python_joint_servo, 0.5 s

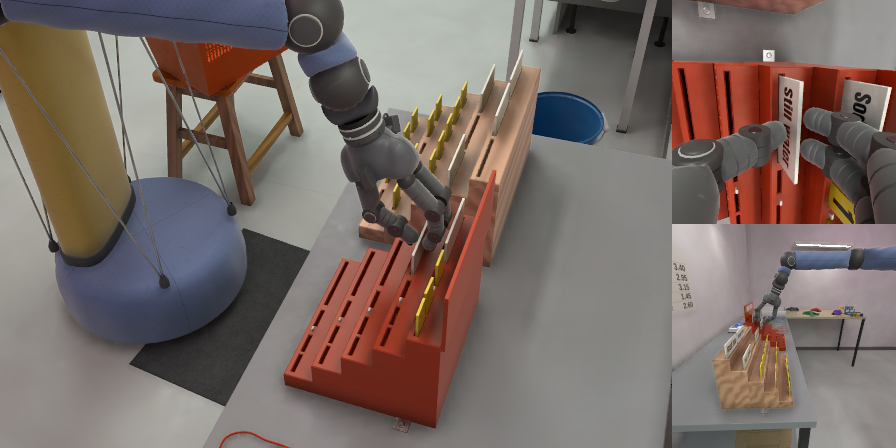R joints 108 69 -114 78 -62 0 112, 852 -751 181, 40 -7 -92, 89 -20 40, 13, tips 0 -9 176, 15 26 178, -15 26 178. Torso joints 729. Base. Camera 938 -1644 1054, -16 71 -69, 98 18 -4
arm.servo_j([1.887, 1.207, -1.995, 1.370, -1.083, 0.000, 1.959])
arm.gripper.move(0.013)
arm.move_thumb(0.000, -0.009, 0.176)
arm.move_index(0.015, 0.026, 0.178)
arm.move_middle(-0.015, 0.026, 0.178)
torso.move(0.729)
base.move(0.000, 0.000, 0.000)

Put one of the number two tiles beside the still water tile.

arm.servo_j([1.939, 1.230, -1.979, 1.479, -1.155, -0.035, 2.021])
arm.move_index(0.015, 0.026, 0.179)
arm.move_middle(-0.015, 0.026, 0.179)
torso.move(0.732)
